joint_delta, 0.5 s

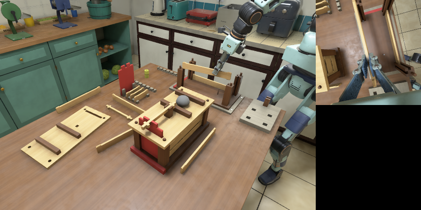R joints -25 37 -30 96 4 41 57, 591 -48 191, 16 -26 -95, -85 -52 0, 7. Torso joints 393. Base. Camera 1165 656 625, -29 -75 -60, -94 35 0

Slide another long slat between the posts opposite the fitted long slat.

R502513500506504484507493 B500500500
